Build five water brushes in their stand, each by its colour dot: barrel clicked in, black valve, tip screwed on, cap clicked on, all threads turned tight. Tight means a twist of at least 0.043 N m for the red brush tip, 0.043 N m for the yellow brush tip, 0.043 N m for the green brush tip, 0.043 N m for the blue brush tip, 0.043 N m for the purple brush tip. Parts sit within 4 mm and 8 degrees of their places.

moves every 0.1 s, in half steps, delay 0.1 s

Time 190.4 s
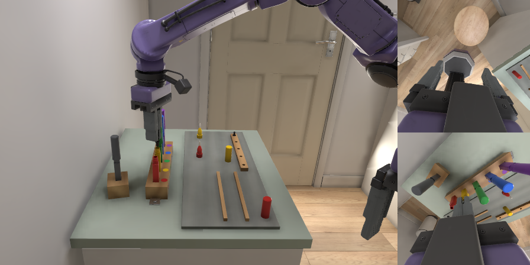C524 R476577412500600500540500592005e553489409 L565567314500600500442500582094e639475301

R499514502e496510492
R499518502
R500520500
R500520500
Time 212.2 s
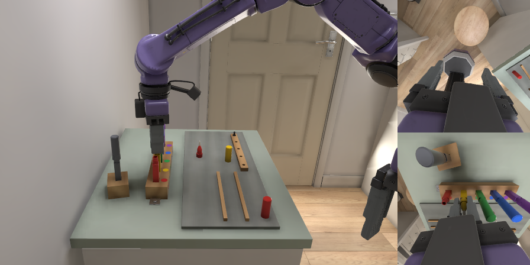C524 R478583411500600500488500599018e552489412 L565567314500600500442500582094e639475301

R500498500500644500500
R500498500500644500500
R501498498500644500500
R501498498500646500500
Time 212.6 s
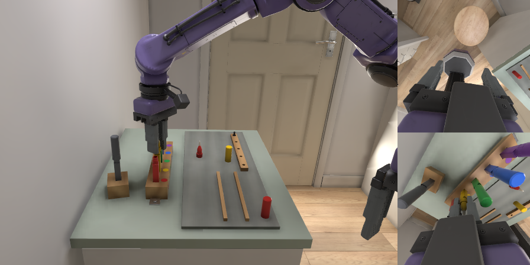C524 R478583411500600500556500583018e553490406 L565567314500600500442500582094e639475301

R501498498500646500500
R500498500500646500500e504516464
R500498500500644500500
R500498500500644500500
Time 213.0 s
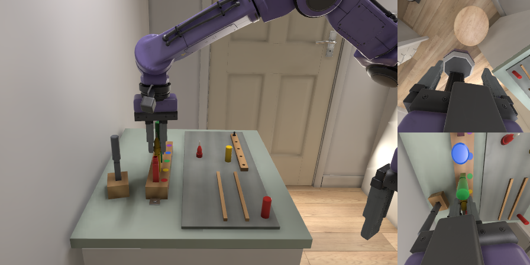C524 R478584411500600499600500506018e553492401 L565567314500600500442500582094e639475301

R500498500500644500500
R500498500502646501500
R502498501503638500500
R502500501503600500500
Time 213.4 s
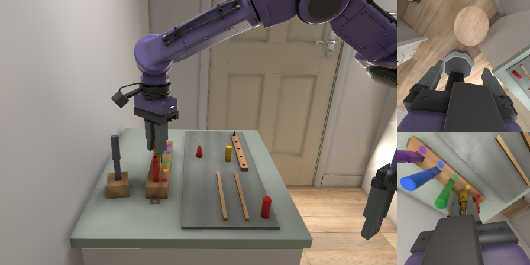C524 R478583411500600500573500432018e554495397 L565567314500600500442500582094e639475301

R500498500500556500500
R500500500
hold
hold
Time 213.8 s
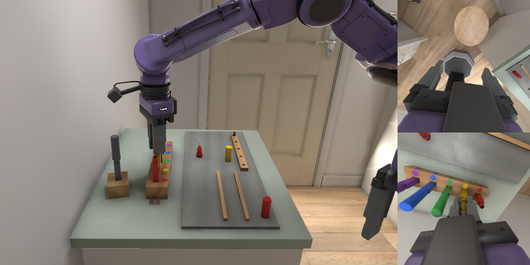C524 R478583411500600500546500411018e554496395 L565567314500600500442500582094e639475301

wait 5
R500502500500524500500
R500502500500542500500
R502502501500542500500e501508488
hold
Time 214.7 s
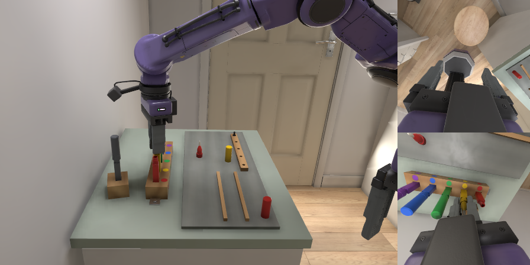C524 R478583411500600500534500406018e554496395 L565567314500600500442500582094e639475301

hold
hold
hold
R500500500500500500508
